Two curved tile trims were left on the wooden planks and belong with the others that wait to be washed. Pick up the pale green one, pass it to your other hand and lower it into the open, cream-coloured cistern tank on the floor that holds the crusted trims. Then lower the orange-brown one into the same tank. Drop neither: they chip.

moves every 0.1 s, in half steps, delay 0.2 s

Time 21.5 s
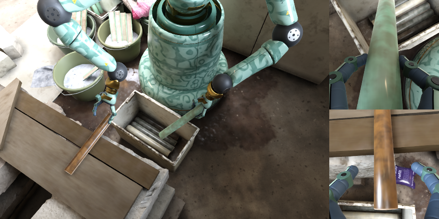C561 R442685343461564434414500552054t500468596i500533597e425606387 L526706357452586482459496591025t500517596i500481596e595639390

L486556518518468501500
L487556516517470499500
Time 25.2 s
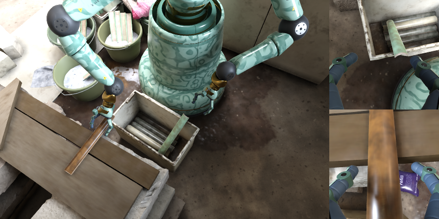C561 R437695335461564434414500551054t500468596i500533597e429614385 L532693357450579463439499579053t500532597i500468597e607636398

hold
hold
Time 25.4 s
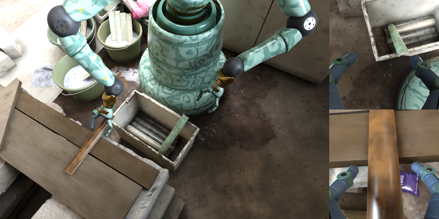C561 R437695335461564434414500552054t500468596i500533597e429614385 L535690357448577462441500581053t500532597i500468597e610634399

hold
hold
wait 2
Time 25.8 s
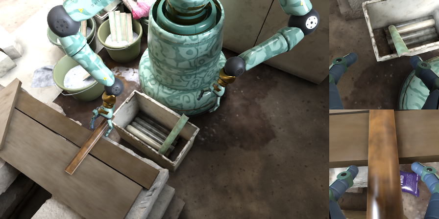C561 R437695335461564434414500552053t500468596i500532597e429614385 L534690357448577462441500581053t500532597i500468597e610634398

hold
Rt500510501i500491500
Rt500513501i500488500
Rt500511500i500488500
Rt500504499i500492499
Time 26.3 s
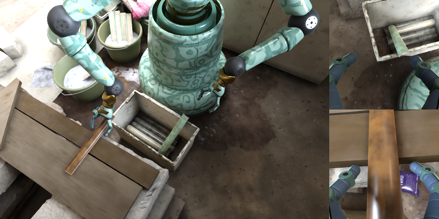C561 R437695335461564434414500552040t500476597i500526597e429614385 L534690357448577462441500581053t500532597i500468597e610634398

Rt500515495i500479493
Rt500529485i500462476
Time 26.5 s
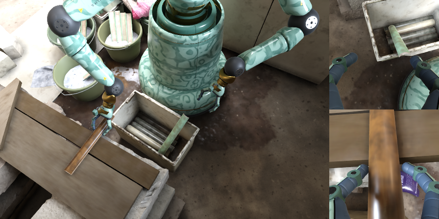C561 R437695335461564434414500552031t500480596i500521597e429614385 L534690357448577462441500581053t500532597i500468597e610634398

Rt500537471i500456456
Rt500535474i500457460
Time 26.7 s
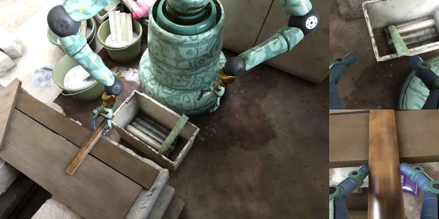C561 R437695335461564434414500552027t500482596i500519596e429614385 L534690357448577462441500581053t500532597i500468597e610634398

Rt500533476i500457462
Rt500532478i500457463
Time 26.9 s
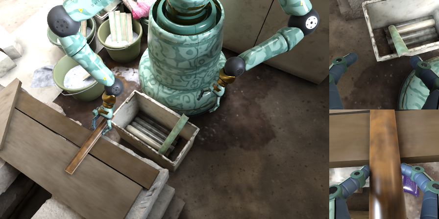C561 R437695335461564434414500552025t500484595i500520596e429614385 L534690357448577462441500581053t500532597i500468597e610634398

Ri500456461
hold
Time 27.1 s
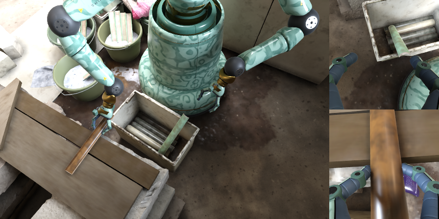C561 R437695335461564434414500552025t500484595i500520596e429614385 L534690357448577462441500581053t500532597i500468597e610634398

hold
R501482502494502505500
R502464503485500510500
R510446510479498512500
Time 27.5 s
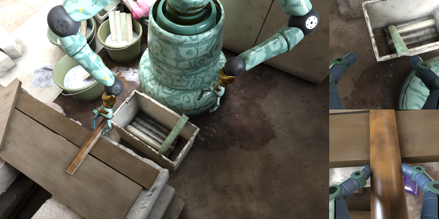C561 R437694335460563433415500552025t500484595i500520596e428613385 L534690357448577462441500581053t500532597i500468597e610634398

R522436518477496513500
R549442536480494511500
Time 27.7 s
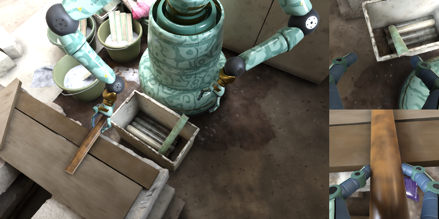C561 R439687336457554427414500551025t500484595i500520596e427612386 L534690357448577462441500581053t500532597i500468597e610634398

R574454551488490504500
R585464563496490501500e506514498
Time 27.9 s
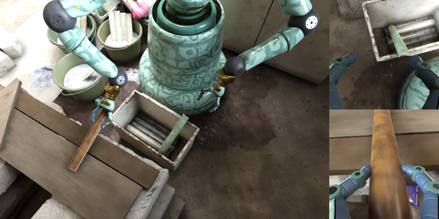C561 R443682339457548424413501549025t500484595i500520596e427610387 L534690357448577462441500581053t500532597i500468597e610634398

R589470565497490500500
R591476563499492496500
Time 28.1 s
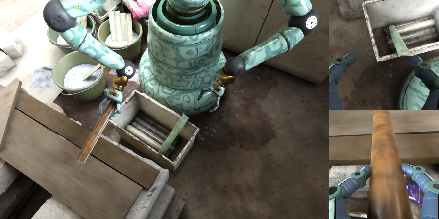C561 R452678346460547421411501546025t500484595i500520596e427611387 L534690357448577462441500581053t500532597i500468597e610634398

R589482565505492493500
R589490565511492491500
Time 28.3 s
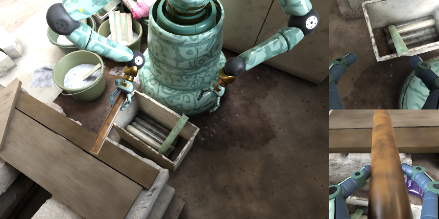C561 R462676352463547420410503543025t500484595i500520596e429615387 L534690357448577462441500581053t500532597i500468597e610634398

R586500564516494488500
R575512556523498484500
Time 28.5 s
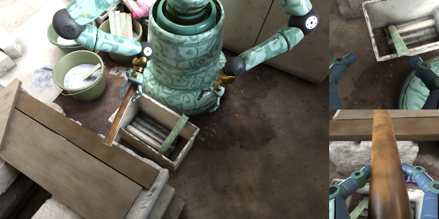C561 R471675359467552421409504541025t500484595i500520596e431621387 L534690357448577462441500581053t500532597i500468597e610634398

R558520544529502482500
R538524531534504481500
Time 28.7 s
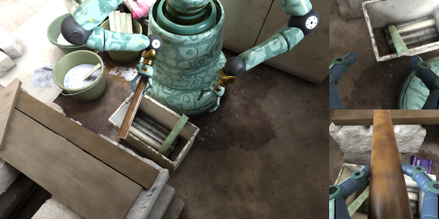C561 R479676366471560425409506540025t500484595i500520596e435627388 L534690357448577462441500581053t500532597i500468597e610634398

R521526519534506481500
R509526511533508484500
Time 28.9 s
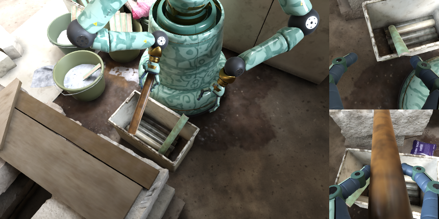C561 R484679369474570434410507542025t500484595i500520596e436629388 L534690357448577462441500581053t500532597i500468597e610634398

R501524507533508484500
R495520504533510484500
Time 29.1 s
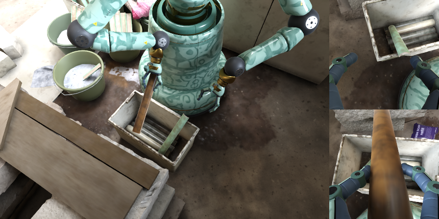C561 R485682371477580444411507546025t500484595i500520596e436628387 L534690357448577462441500581053t500532597i500468597e610634398

R494516502534512485500
R491512502533512487500
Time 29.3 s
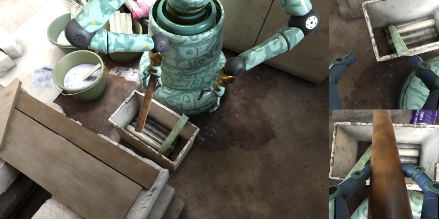C561 R485685371481587455413506550025t500484595i500520596e434625386 L534690357448577462441500581053t500532597i500468597e610634398

R493510501531510488500
R494508502527508489500
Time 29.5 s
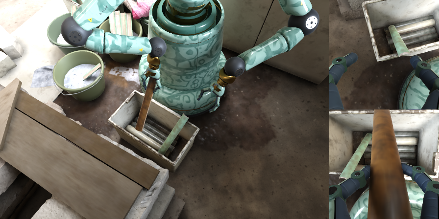C561 R484687372483593467416504554025t500484595i500520596e433622385 L535690357448577462441500581053t500532597i500468597e610634398

R497504502521508491500
hold
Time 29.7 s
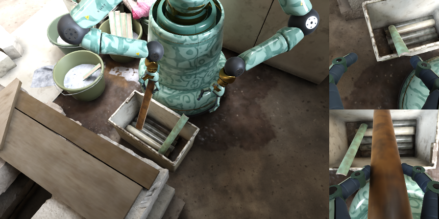C561 R483688372487597478418502557025t500484595i500520596e432620385 L534690357448577462441500581053t500532597i500468597e610634398

R500500500
hold
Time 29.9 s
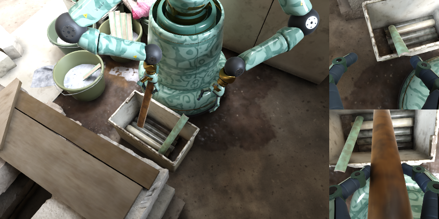C561 R483688372488598483419500559025t500484595i500520596e431619384 L534690357448577462441500581053t500532597i500468597e610634398

hold
R506526508498500504500
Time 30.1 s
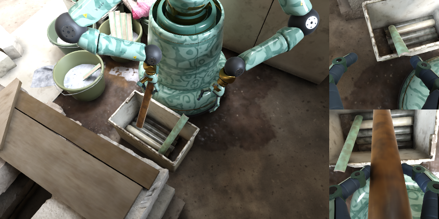C561 R483688372488598483419500559025t500484595i500520596e432619384 L534690357448577462441500581053t500532597i500468597e610634398

R511556514497500505500
R516580518493500508500 L500500500
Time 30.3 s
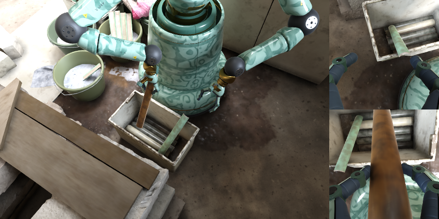C561 R484690372487598482419500559025t500484595i500520596e433621384 L534690357448577462441500581053t500532597i500468597e610634398

R519594521491502507500
R520600522489502509500
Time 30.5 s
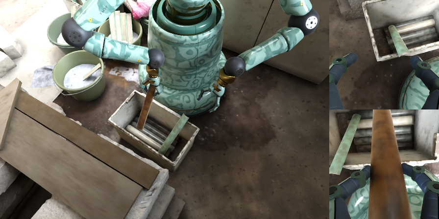C561 R486702374484597480419499559025t500484595i500520596e436627385 L534690357448577462441500581053t500532597i500468597e610634398

R520600522490502510500
R515592516492500509500
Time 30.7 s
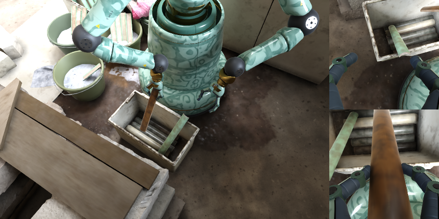C561 R487710376481596477420499560025t500484595i500520596e442635387 L534690357448577462441500581053t500532597i500468597e610634398

R508584507492500506500
R495574494494500505500
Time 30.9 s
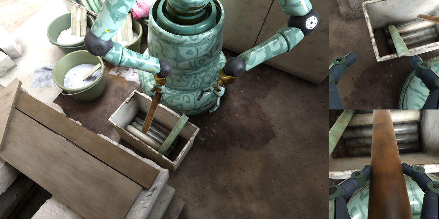C561 R489720378478594474420498560025t500484595i500520596e448641389 L534690357448577462441500581053t500532597i500468597e610634398

R488564484
R488546484498500501500
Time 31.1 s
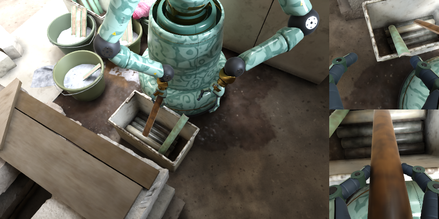C561 R489729378477593472420498560025t500484595i500520596e453645391 L534690357448577462441500581053t500532597i500468597e610634398

R490530487
R491520489
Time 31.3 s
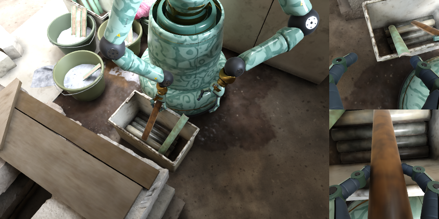C561 R487734376476593472420498560025t500484595i500520596e456647391 L535690357448577462441500581053t500532597i500468597e610634398

R493516491
R494514492t500531479i500457460
